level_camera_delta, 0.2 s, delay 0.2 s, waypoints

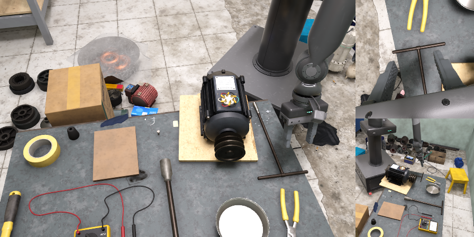R 333 693 469, 4 93 -36, -98 -4 -21, 60. Camera 871, -1 78 62, 100 1 0

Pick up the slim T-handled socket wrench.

R508553491499510496500
